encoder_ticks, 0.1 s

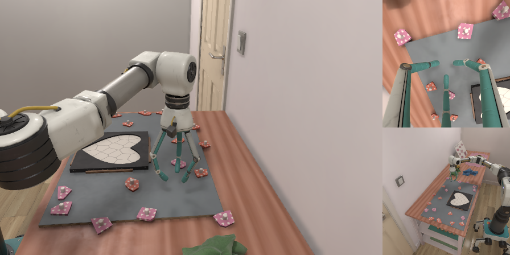R joints 101 54 -79 102 93 -101 -78, 639 -301 73, 0 1 -100, -59 81 1, 42, tips 0 -27 200, 24 14 200, -24 14 200. Torso joints 207. Base. Camera 456 -969 535, 29 86 -42, 95 -30 4
3199,2659,1146,3205,3100,904,1161,42,0,-27,200,24,14,200,-24,14,200,207,0,0,2048

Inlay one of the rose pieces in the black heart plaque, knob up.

3198,2644,1145,3075,3070,904,1230,42,0,-28,200,24,14,199,-24,14,199,207,0,0,2048
